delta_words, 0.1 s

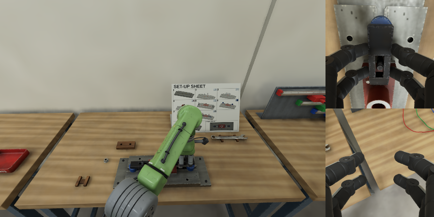R 658 309 295, 29 71 64, 92 0 -40, 39, tips 18 -28 147, 18 28 147, -18 28 146, -18 -28 146. L 91 571 399, 0 100 0, 2 0 -100, 24, tips 18 20 146, 18 -20 145, -18 -20 145, -18 20 145. Base. Camera 658, 0 58 81, 100 0 0

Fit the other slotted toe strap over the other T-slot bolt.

R right 0 open 1t500500500i500500500m500500500r500500500 L down 4 near 1 tipaway 0 close 14t500479491i500530486m500528487r500471487 B500500500
